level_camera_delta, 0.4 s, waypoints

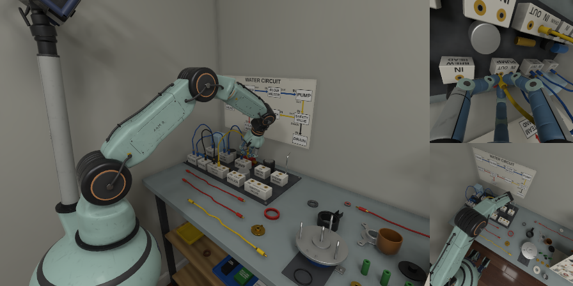R 138 470 1003, -21 88 42, -38 -47 80, 8, tips 0 -12 145, 10 5 146, -10 6 145. Base. Camera 590, -2 38 93, 100 5 0

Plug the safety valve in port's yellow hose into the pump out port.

R502517546500500499502t500518489i475487482m524486482 B500500500
